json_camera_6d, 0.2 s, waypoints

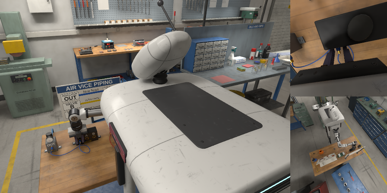R -435 299 1247, -4 83 55, 91 -19 37, 26. Base. Camera 880, 0 -89 -46
{"arm": {"position": [-0.435, 0.299, 1.247], "rotation": [-0.413, -0.516, 0.751, 0.910, -0.194, 0.367], "gripper": 0.026}, "base": [0.000, 0.000, 0.000]}

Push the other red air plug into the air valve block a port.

{"arm": {"position": [-0.417, 0.268, 1.229], "rotation": [-0.405, -0.518, 0.753, 0.913, -0.190, 0.360], "gripper": 0.029}, "base": [0.000, 0.000, 0.000]}
